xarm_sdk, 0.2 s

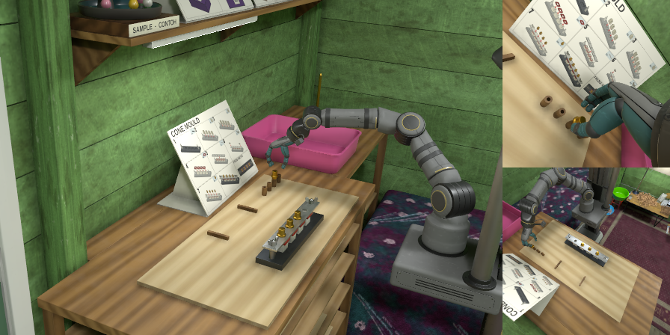R 648 -44 110, 0 1 -100, 100 -1 0, 34, tips 12 16 104, 17 62 106, 3 62 105. Base. Camera -5 1626 854, 38 -84 -39, -90 -43 5
arm.set_servo_cartesian([648.2, -43.6, 110.2, -180.0, -0.5, 89.5])
arm.set_gripper_position(353)
arm.move_thumb(12.4, 16.0, 104.5)
arm.move_index(17.3, 62.2, 105.6)
arm.move_middle(3.5, 62.1, 105.5)
base.move(0.0, 0.0, 0.0)

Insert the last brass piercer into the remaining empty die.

arm.set_servo_cartesian([663.0, -66.6, 92.8, -180.2, -0.1, 89.5])
arm.set_gripper_position(358)
arm.move_thumb(12.7, 15.7, 104.6)
arm.move_index(17.3, 62.6, 105.7)
arm.move_middle(3.8, 62.4, 105.4)
base.move(0.0, -0.1, 0.0)
